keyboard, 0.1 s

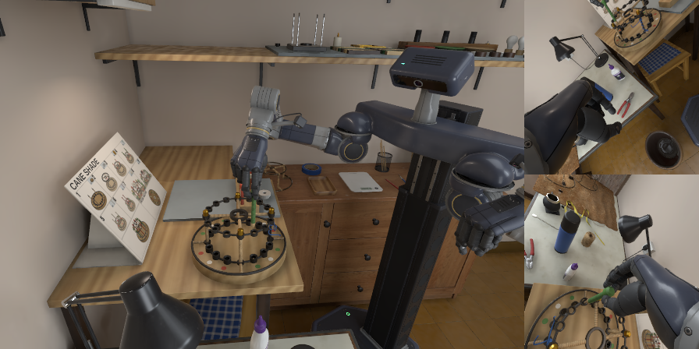R -8 382 678, 0 100 -1, -31 -1 -95, 11, tips 15 33 124, 24 59 126, 6 59 126, -10 42 56, -22 42 51. L 447 408 503, 0 100 1, 100 0 -6, 7, tips 15 -31 125, 15 -62 125, 6 -44 74, -10 -41 66, -21 -39 59. Base. Camera 639, 1 44 90, 100 -3 0

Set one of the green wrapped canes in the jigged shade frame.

R> d1 f6 x11 L> x1
